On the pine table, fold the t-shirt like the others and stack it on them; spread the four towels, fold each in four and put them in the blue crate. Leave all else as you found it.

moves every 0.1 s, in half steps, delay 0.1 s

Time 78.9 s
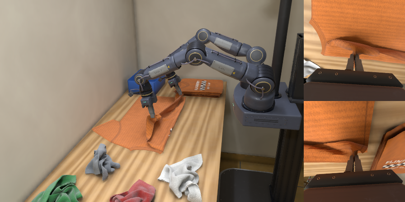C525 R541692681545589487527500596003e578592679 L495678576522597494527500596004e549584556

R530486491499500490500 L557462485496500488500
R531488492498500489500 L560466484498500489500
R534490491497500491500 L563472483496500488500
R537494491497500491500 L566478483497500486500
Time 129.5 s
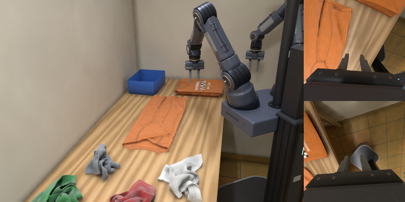C525 R661656683500600500590500457036e692543634 L558656646500600500600500499034e561548585

R487498501502494501500 L491498506502494501500
R469500508503486502500 L476500518502488504500
R449500513504478505500 L460502529506482506500
R438500512506472506500 L453504536507476507500
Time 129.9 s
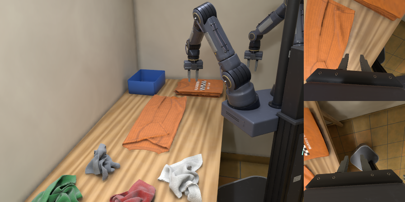C525 R656656684498600502594502465036e690544636 L553657649498600502600502506034e560549587

R428500513506468506500 L446504539508472510500
R420502513506466506500 L444506543508470510500
R418502514507464507500 L440510545510468511500
R419502512507464507500 L443512544510468511500
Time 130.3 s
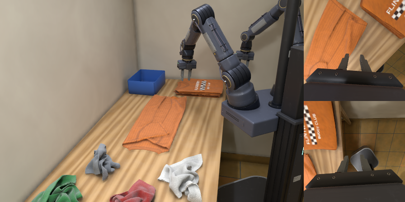C525 R640657687493600505599507488036e683547640 L542658658491599506596507528034e559551594

R418502509507464507500 L445512541510468511500
R418504509507464507500 L448512540509468508500
R417506506509464508500 L450514541509468508500
R417506506506464509497 L451516540510468511500
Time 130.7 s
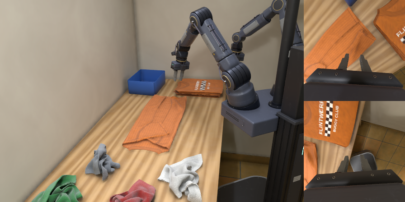C525 R622658690487599508598512515036e676551644 L530661667483598509586511550034e559556602

R420506506506464509500 L456516536510468511500
R421506504507464507500 L458518535510468511500
R422508502507464507500 L460518533508470510500
R422508502507464507500 L461518532508470510500
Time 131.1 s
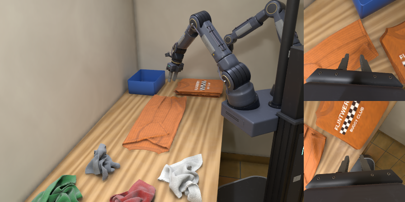C525 R606660691480598508590515540033e669556649 L521665675474596510572513568034e560561611

R421510504509464508500 L462520533510470511500
R421510501511466509500 L465522532511472509500
R417516499512468510500 L467524533511478509500
R414524497517468511500 L465526532511480509500
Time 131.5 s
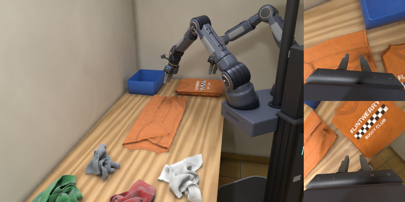C525 R589662692473596509577516562033e662563653 L513670682466593510556512582034e561568620

R415534495519468512500 L468530532511482509500
R419538493517470511500 L472532529512484508500
R420546491517470511500 L473536528511486509500
R424548489517472511500 L475536527511486509500
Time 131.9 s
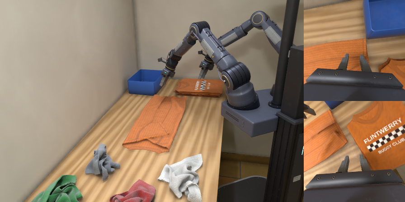C525 R571671691464592513560512579033e652572656 L507678688459590512545508589034e562576627

R426554486517472511500 L478536526511486509500
R429554485515474510500 L480536523510486506500
R430556483515474510500 L481538521510486506500
R430556483515476510500 L483540520509486508500
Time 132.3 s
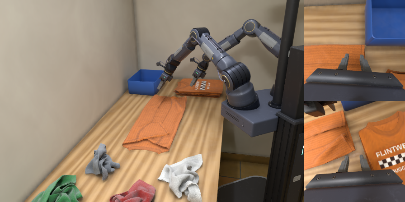C525 R556682688455588515542506590033e642584657 L502686694453587514536504593034e563586634

R439552484513478509500 L486534517509488508500
R452544486510482506500 L491528513508490505500
R464532489508486505500 L495520508507492504500
R477520492506490506500 L497514505
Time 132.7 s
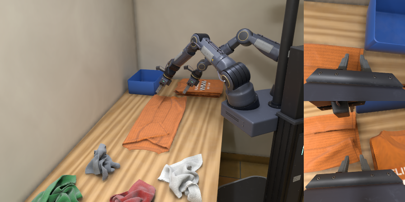C525 R544692686449585515530501595033e635596657 L499693697448584515528500596034e565594638

R489510495 L501506503502498501500
R498504499502498501500 L503502499
R501498498
hold
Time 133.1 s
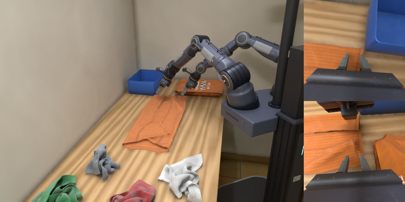C525 R542694685448584515527500596033e634598657 L499694697448584515527500596034e565595638

hold
hold
R504498500 L503496499
hold
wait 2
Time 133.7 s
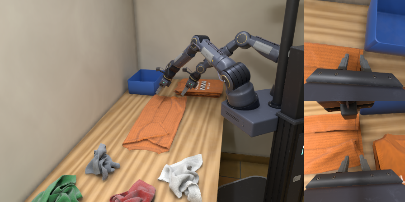C525 R543694685448584515527500596033e634598657 L499694698448584515527500596034e565595638

R503502499 L502500501
R502506504500500500503 L502506504
R503512507 L501512506
R502514508500500500505 L500516507499500502503
R500518507 L498518506
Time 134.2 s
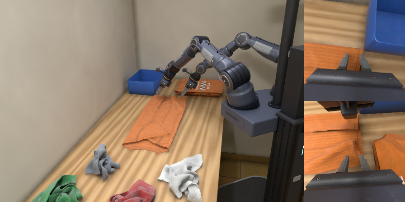C525 R543696686448584515527500596033e634600658 L499695699448584515527500596034e565598639

R501522506 L500520504
R502524504 L499522502
R502522501 L502522501
R503520499 L500520500
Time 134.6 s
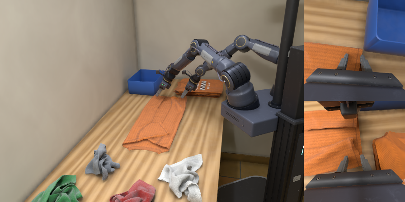C525 R543701688448584515527500596038e633605658 L498700700448584514527500596037e564603640

R501516498 L501518498
R503512499 L501512498
R502508497 L503508499
R504504498
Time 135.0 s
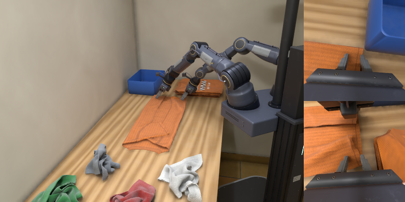C525 R542704688448584515527500596038e633607658 L498704700447584515527500596037e564605641

hold
hold
R502504497500500500495 L501502498500500500496
hold
hold
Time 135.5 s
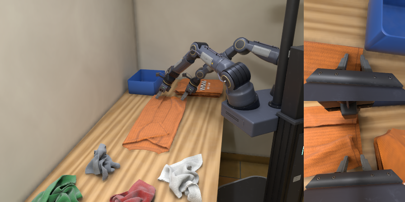C525 R542704688447583516527499596038e633607658 L498704700447584515527500596037e564606641

R504504498498500499500
hold
L502502497
R502504497498500499497 L502502497500500500496
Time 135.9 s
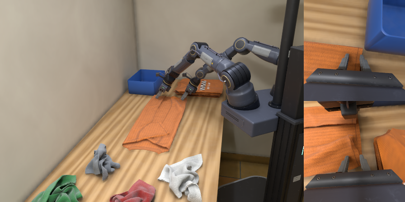C525 R542704688447584515527500596030e633607659 L498704700447584515527500596030e564606641

hold
R502504494500500500495 L502502494500500500496
hold
R501504491498500499495 L501502491498500499495
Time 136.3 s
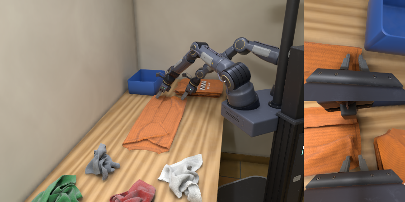C525 R542704688447583515527500596021e633607658 L498704700447583516528499596022e564605641

R501504491498500499500 L501502491
R501504491498500499496 L501502491498498499496
R502504489 L501502491
R503504492500500500496 L501502491500500500496
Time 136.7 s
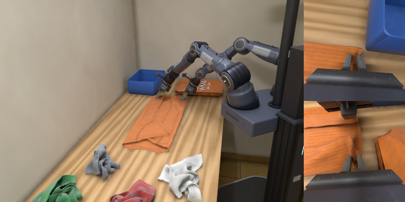C525 R542704687447584515527500596017e632607658 L498704699447584515527500596018e564605641

R503504492 L499502490
R503504492499498497496 L500502493500500500496
R501504491 L501502491
R503504492500500500495 L501502491498500499495
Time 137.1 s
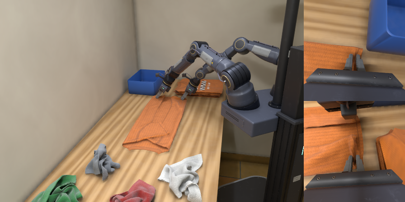C525 R542704686447584515527500596005e632607657 L497704698447584516527499596005e564604641

R503504492500500500495 L499502490497500501495
R503504492
L501502491
R501504491 L499502490
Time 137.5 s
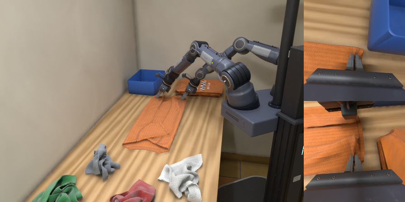C525 R542704685447584515527499596004e631606657 L497704697447584515527500596004e564604641

R501504491 L499502490
R503504492
hold
hold
hold
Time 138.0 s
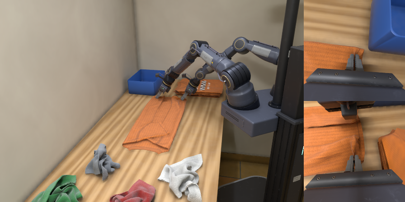C525 R541704684447583515527499596004e631606656 L497704697447584515527500596004e564603640

R503498495 L500494496
R503490495 L502488494
R503480495 L502478494
R503470495 L503470495
R503464495 L502464497
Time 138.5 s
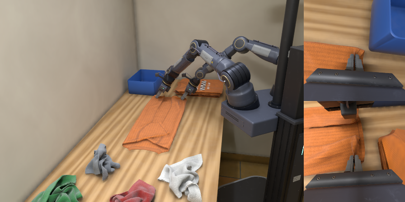C525 R542702684448584515527500596003e632603656 L497701696447584515527500596004e564600640

R500462496 L502462497
R500462496 L502462497
R502464494 L502462497
R502466497 L502466497
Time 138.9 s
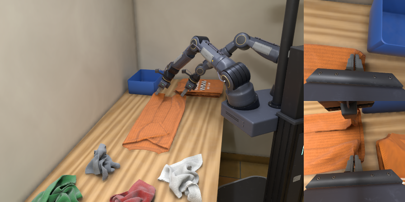C525 R541694683448584515527500596003e633597655 L497694696447584515527500596004e565594638

R502472497 L502470497
R502478497 L502478497
R502484497 L502482497
R504490498
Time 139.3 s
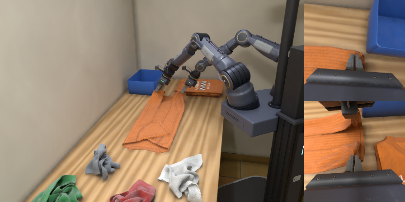C525 R541689682448584515527500596003e634594655 L497689695447584515527500596004e565591637

hold
R503498499
hold
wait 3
R502486497 L499486497
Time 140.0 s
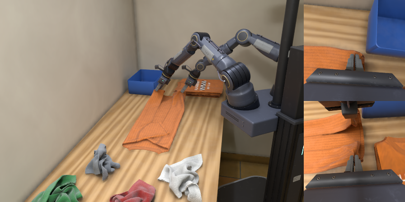C525 R541689682448584515527500596003e634594655 L497689695447584515527500596004e565590637

R503474492 L499474494
R503460488 L497460491
R505454484 L494452487e487470480
R503446481 L490446482
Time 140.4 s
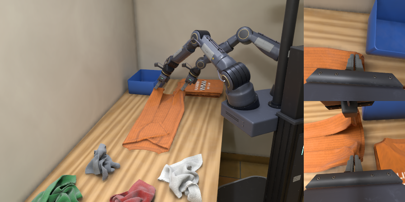C525 R542682681448584515527500596003e635588653 L496682694447584515527500596004e564585634

R502442475 L488442478
R501440472503500499500 L491440477504500498500
R501440469506500499500 L492440476507500497500
R499442468509500497500 L491442470511500498500
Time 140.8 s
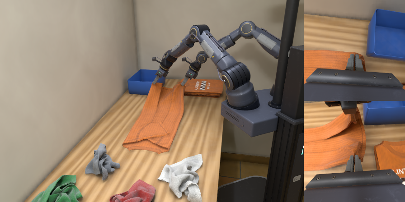C525 R541670675448584516527498596003e636579648 L493670689448584517527498596004e562576627

R500446467512500496500 L489444469511500498500
R498448463514500497500 L488446466512500496500
R496450462514500497500 L489450465512500496500
R496456466511500498500 L489456465511498498500
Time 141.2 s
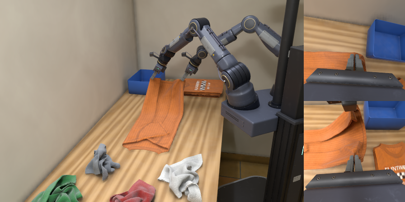C525 R540660668450583524527488596003e635570636 L490660682450583524527489596004e560566617

R498464470509500497500 L491464470508500498500
R500474478507502497500 L495474478508500498500
R499482480506500499500 L497480482
R500488488
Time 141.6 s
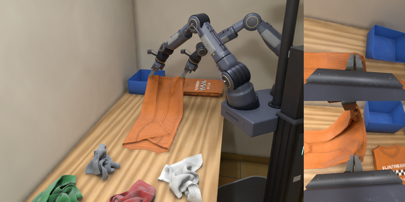C525 R539654663452583529527483595003e634567629 L488654677451583529527483595004e558561610

hold
hold
hold
hold
hold
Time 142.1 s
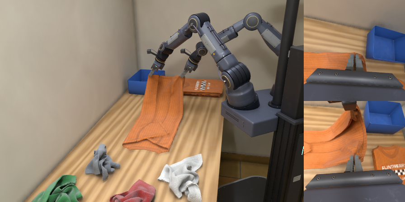C525 R539654663451583529526482595003e634566629 L488654677451583528527483595004e558561610

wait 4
B499501500
B495504500
B487509500
B479515500
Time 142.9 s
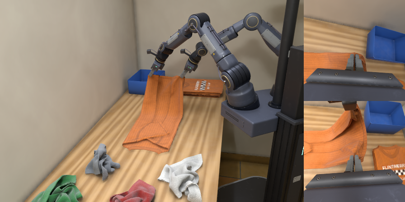C525 R539654661451583528526483595003e633566626 L488654675451583528527483595004e558561607

B471522500
B464527500
B457531500
B452535501
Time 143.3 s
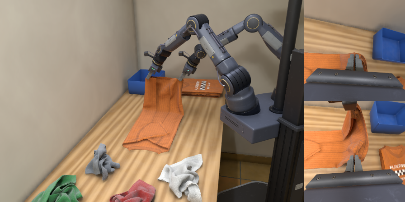C525 R534654643451583529526482595003e629566609 L482654658451583528527483595004e553561590

B447539501
B445540500
B442542500
L502496497502500501500 B443542500
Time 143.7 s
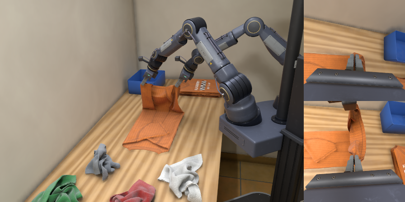C525 R526653616451583529526482595003e621566582 L475653630451583528526483595004e545561563

B441543501
B444541500
B448538501
B452535500
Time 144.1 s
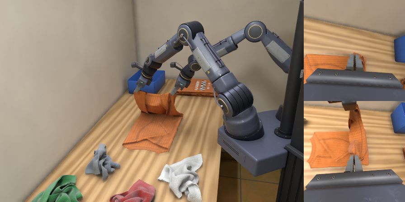C525 R518653588451583529526482595003e613566555 L467653602451582529526482595004e537561535

B457531500
B464527500
B471522501
B479516501
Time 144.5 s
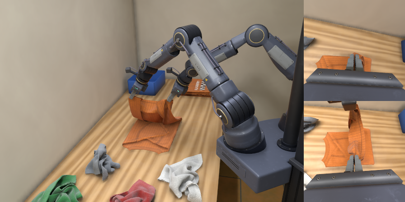C525 R513653569451583529526482595003e608566536 L461653584451582529526482595004e532561517

B486510500
hold
hold
hold
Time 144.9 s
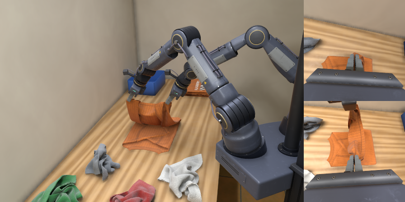C525 R512654566451583529526482595003e607566532 L461654580451582529526483595004e531561513

hold
hold
hold
hold
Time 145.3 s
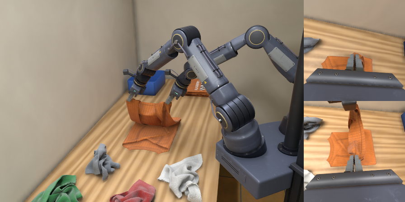C525 R512654566451583529526482595003e607566532 L460654580451582529526483595004e531561513

hold
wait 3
R501504491503500499500 L501504491503500499500
R498512484506500499500 L498512484506500499500
R496522476506500499500 L495520478506500499500
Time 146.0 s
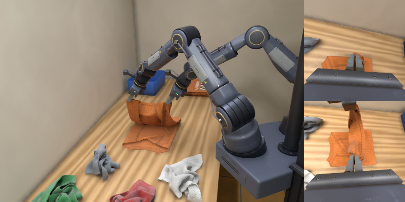C525 R511655564452582530526481595003e605567530 L460655578452582530526481595004e530561512

R495528475508500498500 L496526476508500498500
R494534472511500498500 L495534471509500497500
R493538467511500498500 L493538467511500498500
R493540467511502498500 L493538467511500498500
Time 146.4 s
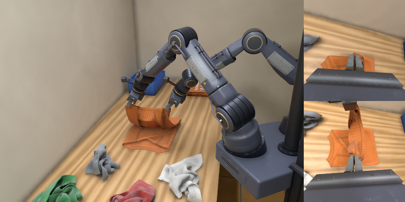C525 R509663558453581536525474593003e600570521 L458663572453581536526474593004e526562510

R493540470511502498500 L496540469512500496500
R495542471511500498500 L495542471512500496500
R496544473511500498500 L494544472511500498500
R496544473511500498500 L497542475511502498500
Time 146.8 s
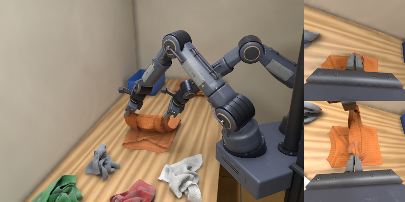C525 R507672552455579542525466590003e593576510 L456672567455579542525466590004e520565507

R496544473511500498500 L497546475509502497500
R496544473508500498500 L495544475508500498500
R496546476508500498500 L496546476508500498500
R497546479508500498500 L498546477508500498500
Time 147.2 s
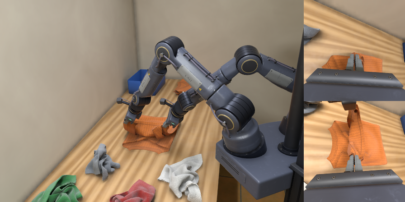C525 R506681548457577547525460588003e589585501 L455681562457577547525460588004e513571504

R499548480508500498500 L497546479508500498500
R497550482 L499548483506500499500
R498548484503500499500 L500548486503500499500
R500544488 L500544488
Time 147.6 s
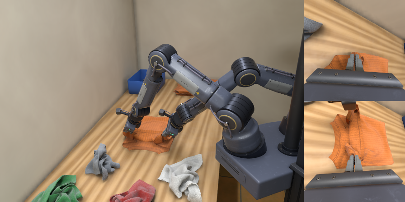C525 R505691544457576550524457587003e585594495 L454691559457576550524457587004e507578503

R501538491 L499538490
R502528494 L500528493
R500520496 L502520497
R502510497 L502508497
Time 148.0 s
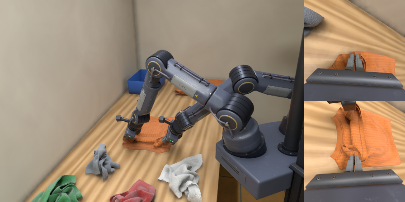C525 R505698543458576550524456587003e584600493 L454698557458576550524457587004e504583504

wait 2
R503498499
hold
R503498499500500500504 L502498501500500500503
hold
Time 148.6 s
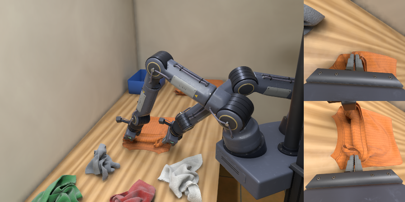C525 R505698543457576550524456587003e584600493 L454698557457576550524457587004e504583505

R500498500502500501510 L503498499500500500509
hold
R500498500500500500510 L503496499502500501510
R501496498 L503494499
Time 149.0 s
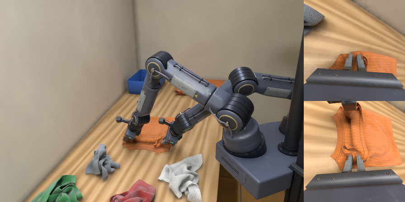C525 R504698543457575550524456586023e584601493 L454698557457575550524456587023e504583505

R500492500497500501500 L503492499500500500500
R502480501491500503500 L502480501490500501500
R504466505482500505500 L504468505482500505500
R507458512480500506500 L507456512478500508500
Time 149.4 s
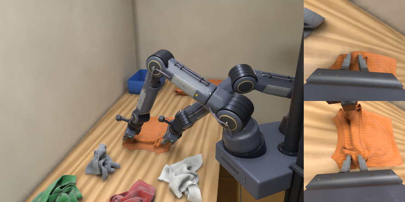C525 R504695543456578545525462589023e584596497 L454695558457578546525462589023e508580507

R508458517480500506497 L509456515477500506500
R511474524480500506500 L508470524478500505500
R512488534480500506496 L512488534480500506496
R513498542480500506500 L513500542481500507500
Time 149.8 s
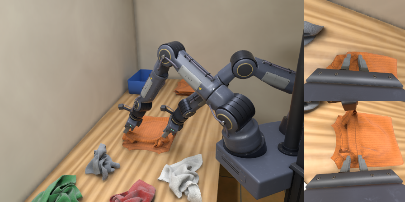C525 R506689549453581534527477594023e588587512 L455689563453582533527477594023e520576518

R513502542482500505500 L515502543484500506493
R515508540482500505497 L513506542482500505500
R514516537482500505500 L512514536482498505500
R510528528485500505500 L509528527485500505500
